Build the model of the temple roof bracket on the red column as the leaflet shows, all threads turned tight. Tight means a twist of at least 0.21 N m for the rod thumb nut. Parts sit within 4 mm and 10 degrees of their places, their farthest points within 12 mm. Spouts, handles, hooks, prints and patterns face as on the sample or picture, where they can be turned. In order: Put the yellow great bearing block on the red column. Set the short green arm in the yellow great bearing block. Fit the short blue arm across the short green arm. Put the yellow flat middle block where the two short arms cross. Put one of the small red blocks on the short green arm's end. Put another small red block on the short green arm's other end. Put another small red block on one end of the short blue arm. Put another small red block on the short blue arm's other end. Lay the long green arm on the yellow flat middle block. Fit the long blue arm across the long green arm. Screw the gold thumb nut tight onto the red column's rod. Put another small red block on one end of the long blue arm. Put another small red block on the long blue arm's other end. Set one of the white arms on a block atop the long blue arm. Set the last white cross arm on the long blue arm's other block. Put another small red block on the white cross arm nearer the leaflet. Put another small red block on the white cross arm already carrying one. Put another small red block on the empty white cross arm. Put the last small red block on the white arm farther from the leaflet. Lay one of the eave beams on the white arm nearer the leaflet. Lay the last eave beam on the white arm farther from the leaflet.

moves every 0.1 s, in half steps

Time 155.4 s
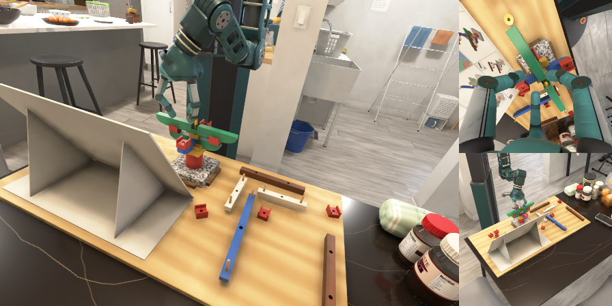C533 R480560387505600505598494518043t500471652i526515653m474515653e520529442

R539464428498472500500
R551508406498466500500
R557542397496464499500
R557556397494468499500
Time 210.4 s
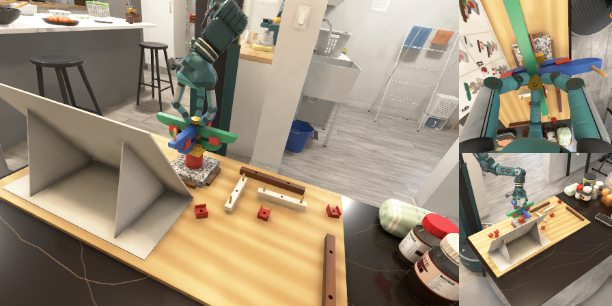C533 R487565388501600500595499532022t500480651i516509651m484509651e497507461

R500500500502620502500
R500498500500620502500i488492493
R500498500500620500500
R500498500500614500500
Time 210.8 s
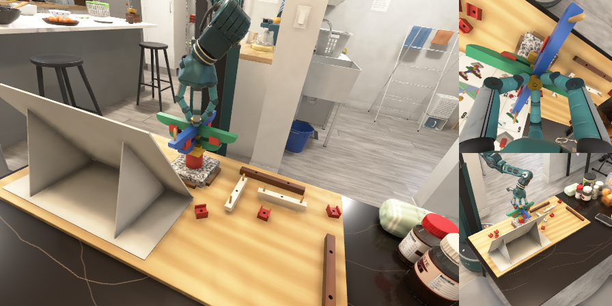C533 R487565388501600500587499450022t500480651i516509651m484509651e498495446

R498498502502576502500
R498498502502532502500
Rt500508497i490493495m510494495
Rt500506497i492494496m508494496
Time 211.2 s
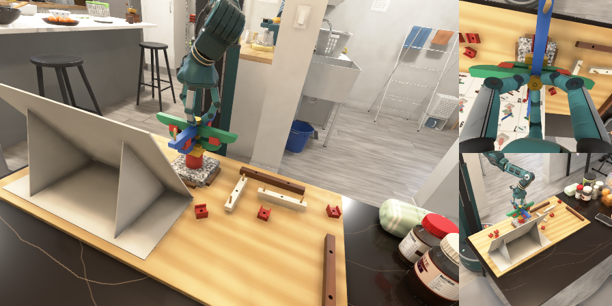C533 R487565388500600501573501431022t500480651i516509651m484509651e497487439

R498498502500500498500t500504498i494496497m506496497
Rt500502499i498498499m503498499
R500498502500494500500t500499500i500500499m500500499
R500500500500458500500i500500499m500500499
